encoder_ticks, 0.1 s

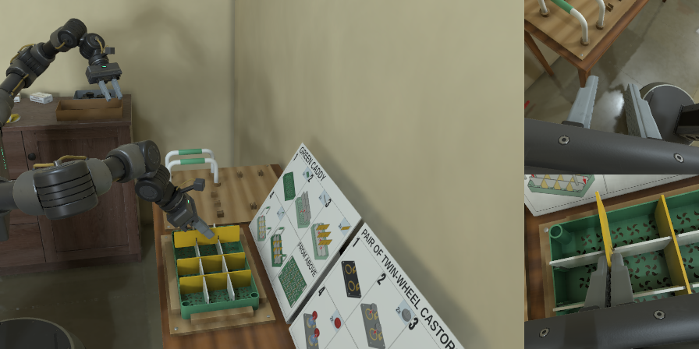R joints 123 52 -120 111 -64 -19 -26, 620 -395 883, 63 -11 -77, -17 -99 0, 2. L joints 123 62 -84 103 -72 42 -100, 493 288 1062, 20 -69 -69, -96 -27 0, 31. Torso joints 530. Base. Camera 290 -1487 1606, 36 82 -44, 92 -39 3
3448,2639,686,3306,1325,1833,1755,2,3445,2751,1089,3218,1229,2530,905,31,530,0,0,2048

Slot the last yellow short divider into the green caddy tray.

3428,2642,683,3309,1340,1814,1752,0,3445,2751,1089,3218,1229,2530,905,31,530,0,0,2048
